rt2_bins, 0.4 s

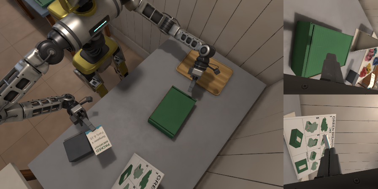R 322 -341 205, 99 -9 8, -6 26 96, 0. L 568 127 161, 20 -69 -69, 3 -70 71, 0. Base. Camera 578 -301 926, -24 30 -92, 79 62 0

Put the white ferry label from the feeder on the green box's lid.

0 181 178 135 102 97 143 255 128 128 128 128 128 128 255 128 128 128
